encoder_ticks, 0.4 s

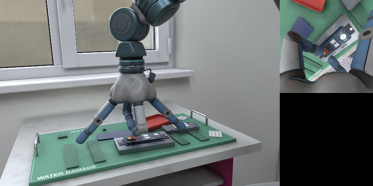R joints 28 -87 21 107 0 53 -131, 400 245 31, 0 0 -100, -98 -17 0, 20, tips 0 -19 128, 124 0 138, 0 19 128, -124 0 138. Torso joints 404. Camera -116 274 246, 98 -9 -20, -10 -99 -3
2365,1061,2283,3261,2043,2647,560,20,0,-19,128,124,0,138,0,19,128,-124,0,138,404

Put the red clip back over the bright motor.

2366,1062,2292,3265,2042,2633,559,20,0,-19,128,123,0,139,0,20,128,-124,0,138,403
